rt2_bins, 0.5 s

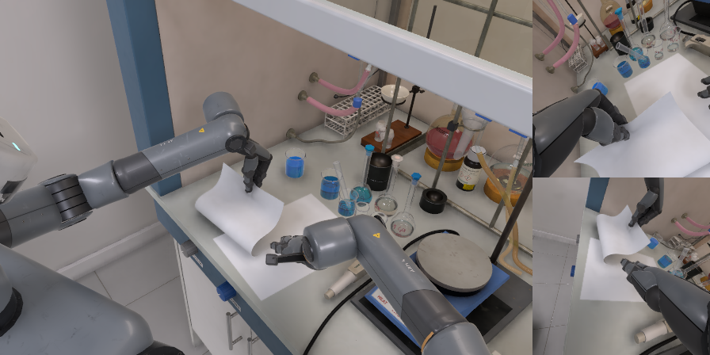R 504 -132 45, -13 2 -99, 85 52 -10, 28, tips 58 103 74, 33 142 96, 6 153 101, -22 144 97. L 673 62 97, -24 4 -97, -92 32 24, 0, tips 16 -39 125, 24 -53 126, 6 -50 126, -13 -48 120. Camera -49 -346 799, 69 35 -63, 46 -89 1

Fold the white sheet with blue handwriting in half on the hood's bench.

0 88 168 153 141 136 139 183 128 128 128 128 128 128 128 128 128 128 128 128 128 128 128 128 128 128 255 128 128 128 128 128 128 128 128 128 128 128 128
